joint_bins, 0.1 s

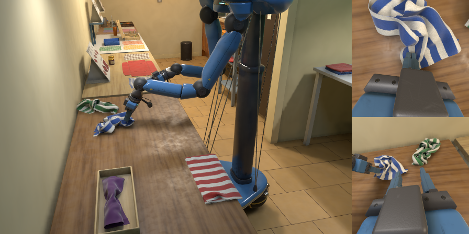R joints -16 -20 124 -16 -38 17, 507 -135 959, 92 8 -37, 9 -100 0, 50. L joints -12 20 82 3 -77 -8, 635 81 849, 39 -14 -91, -35 -94 0, 2. Torso joints 688. Base. Camera 654 1582 1540, -18 -89 -42, -98 20 -2

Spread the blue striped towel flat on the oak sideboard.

128 128 128 128 128 128 136 129 126 141 128 126 130 14 128 128 128 128
